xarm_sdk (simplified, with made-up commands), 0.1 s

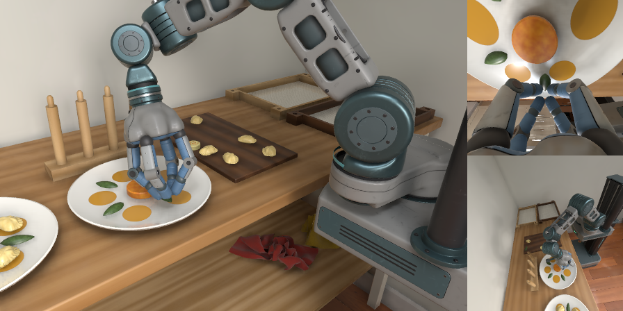R 345 383 52, -41 4 -91, -71 -65 29, 14, tips 0 -19 156, 19 0 157, 0 13 154, -14 0 155. Base. Camera -176 720 435, 64 -62 -45, -68 -73 4
arm.set_servo_cartesian([345.3, 382.7, 52.2, 162.3, 16.8, -52.7])
arm.set_gripper_position(72)
arm.move_thumb(0.0, -19.3, 156.3)
arm.move_index(18.9, 0.0, 156.6)
arm.move_middle(0.0, 13.4, 154.1)
arm.move_ring(-14.2, 0.0, 154.5)
base.move(0.0, 0.0, 0.0)

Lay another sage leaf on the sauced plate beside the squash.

arm.set_servo_cartesian([345.0, 390.5, 45.0, 162.3, 16.8, -48.7])
arm.set_gripper_position(56)
arm.move_thumb(0.0, -16.5, 155.1)
arm.move_index(13.5, 0.0, 154.6)
arm.move_middle(0.0, 13.1, 154.2)
arm.move_ring(-13.8, 0.0, 154.4)
base.move(0.1, 0.0, 0.0)
